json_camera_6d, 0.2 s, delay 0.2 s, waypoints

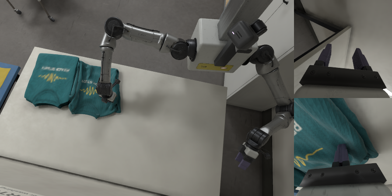R -239 7 1173, -4 34 94, 91 40 -11, 0. L 508 350 989, -38 88 28, -23 21 -95, 60. Base. Camera 1138, 3 -34 -94
{"right": {"position": [-0.239, 0.007, 1.173], "rotation": [0.412, -0.853, 0.321, 0.910, 0.400, -0.107], "gripper": 0.000}, "left": {"position": [0.508, 0.350, 0.989], "rotation": [0.895, 0.428, -0.123, -0.229, 0.205, -0.952], "gripper": 0.060}, "base": [0.000, 0.000, 0.000]}

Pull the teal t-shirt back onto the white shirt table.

{"right": {"position": [-0.193, 0.030, 1.167], "rotation": [0.411, -0.853, 0.320, 0.911, 0.398, -0.109], "gripper": 0.000}, "left": {"position": [0.508, 0.350, 0.989], "rotation": [0.895, 0.428, -0.126, -0.232, 0.205, -0.951], "gripper": 0.060}, "base": [0.000, 0.000, 0.000]}
